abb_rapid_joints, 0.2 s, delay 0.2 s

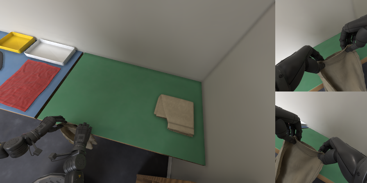R joints 38 33 -59 81 17 -15 47, 588 -90 93, 38 39 -84, 82 28 50, 0, tips 16 43 122, 21 57 125, 3 54 125, -12 51 122, -27 53 109. L joints 29 16 -55 88 -27 -50 81, 564 24 94, 51 -20 -83, -86 -9 -51, 1, tips 15 -38 124, 20 -55 126, 4 -53 125, -12 -48 122, -28 -50 109. Torso joints 377. Base. Camera 499 -410 885, 52 15 -84, 44 -89 11
T_ROB_R: MoveAbsJ [38.4,32.6,-59.4,80.9,17.4,-15.1,47.4], vmax, fine, tool0;
T_ROB_R: g_MoveTo 0.0;
T_ROB_R: Set_thumb [16.1,42.9,122.4];
T_ROB_R: Set_index [20.6,57.1,124.8];
T_ROB_R: Set_middle [3.4,54.3,124.8];
T_ROB_R: Set_ring [-12.3,50.7,121.7];
T_ROB_R: Set_little [-27.1,53.2,109.3];
T_ROB_L: MoveAbsJ [29.2,16.0,-55.4,87.7,-27.0,-49.8,80.6], vmax, fine, tool0;
T_ROB_L: g_MoveTo 1.1;
T_ROB_L: Set_thumb [15.4,-38.2,124.0];
T_ROB_L: Set_index [20.4,-55.3,125.9];
T_ROB_L: Set_middle [4.0,-53.4,124.8];
T_ROB_L: Set_ring [-12.3,-47.9,122.0];
T_ROB_L: Set_little [-27.7,-50.3,109.5];
Set_torso [377.5];
Set_base [0.0,0.0,0.0];

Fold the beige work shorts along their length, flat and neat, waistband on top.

T_ROB_R: MoveAbsJ [48.8,29.2,-69.8,70.1,27.6,-12.8,46.2], vmax, fine, tool0;
T_ROB_R: Set_thumb [17.9,59.8,114.8];
T_ROB_R: Set_index [19.8,46.6,120.6];
T_ROB_R: Set_middle [4.4,49.1,122.7];
T_ROB_R: Set_little [-27.0,53.2,109.3];
T_ROB_L: MoveAbsJ [34.9,15.2,-55.8,79.9,-19.2,-46.3,79.1], vmax, fine, tool0;
T_ROB_L: g_MoveTo 0.0;
T_ROB_L: Set_thumb [17.9,-60.4,114.9];
T_ROB_L: Set_index [20.1,-41.0,119.9];
T_ROB_L: Set_middle [4.0,-48.7,122.6];
T_ROB_L: Set_little [-27.6,-50.3,109.5];
